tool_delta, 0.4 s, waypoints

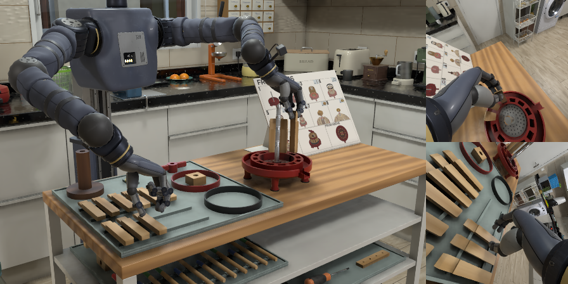R -141 440 1015, 15 97 -21, 81 0 58, 30, tips 15 24 124, 24 69 125, 7 69 125, -10 40 66, -21 39 60. L 240 306 1402, 14 93 -35, -84 -8 -53, 3, tips 15 -39 125, 22 -57 123, 5 -57 121, -10 -40 66, -21 -39 59. Base. Camera 499, 0 27 96, 100 0 0

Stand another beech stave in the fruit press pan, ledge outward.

R503503510500500500499t500501500i500500500m500500500r500500500l499500499 L497500506499499502497t500488496i500505498m500504498r500500500l500500500 B500500500
